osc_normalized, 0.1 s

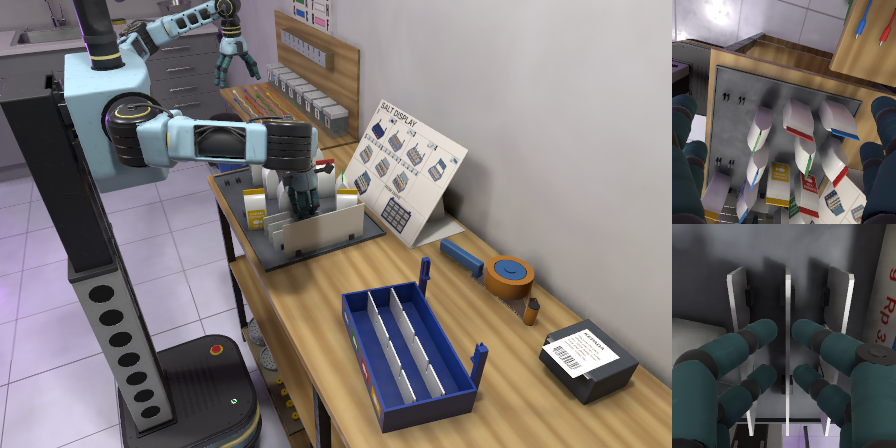R 436 -113 80, 0 1 -100, 1 -100 -1, 9, tips 19 -12 131, 19 13 131, -19 14 131, -19 -14 131. L 420 380 311, 0 0 -100, 97 24 0, 112, tips 19 66 131, 19 -66 131, -19 -66 131, -19 66 131. Base. Camera 61 -1099 768, 35 74 -57, 90 -44 -1

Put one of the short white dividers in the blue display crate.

[0.001, -0.005, -0.033, 0.000, 0.000, 0.000, 0.99, 0.000, 0.024, 0.001, 0.000, -0.017, 0.000, 0.000, -0.026, -0.002, 0.000, 0.019, -0.002, 0.000, 0.000, 0.000, 0.000, 0.000, 0.000, -1.00, 0.000, 0.000, 0.000, 0.000, 0.000, 0.000, 0.000, 0.000, 0.000, 0.000, 0.000, 0.000, 0.000, 0.000, 0.000]
